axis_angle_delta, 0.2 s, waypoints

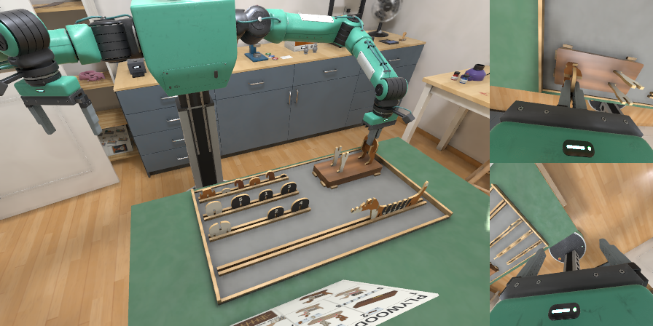R 427 -348 391, -1 0 -100, -39 -92 0, 110. L 462 583 142, -1 0 -100, 0 -100 0, 6. Base. Camera 1040 -106 687, -74 23 -64, 32 95 -3

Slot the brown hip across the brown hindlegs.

right position: 0.0 0.0 0.0; rotation: 0.99 -0.15 -0.02 0.1
left position: 0.0 0.0 0.0; gripper: 2.1
base: 0.0 0.0 0.0
